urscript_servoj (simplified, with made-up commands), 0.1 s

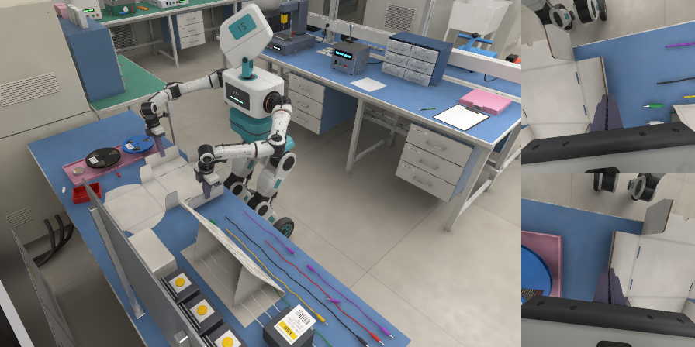R joints 79 29 -72 74 84 -93 44, 557 -142 861, 0 16 -99, 0 99 16, 2. L joints 83 45 -78 72 92 -91 27, 559 289 861, 0 -16 -99, 0 99 -16, 2. Torso joints 292. Base. Camera 1126 1333 1909, -51 -60 -62, -76 65 0
right: servoj([1.3825, 0.4992, -1.2546, 1.2973, 1.4690, -1.6262, 0.7694])
right: rq_move(251)
left: servoj([1.4512, 0.7826, -1.3682, 1.2565, 1.6001, -1.5841, 0.4674])
left: rq_move(251)
set_torso([0.292])
set_base([0.000, 0.000, 0.0000])

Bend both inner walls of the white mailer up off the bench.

right: servoj([1.4377, 0.4395, -1.2719, 1.2651, 1.4511, -1.6929, 0.8029])
right: rq_move(255)
left: servoj([1.5007, 0.7430, -1.3799, 1.2581, 1.5662, -1.6452, 0.5132])
left: rq_move(255)
set_base([0.000, 0.000, -0.0001])
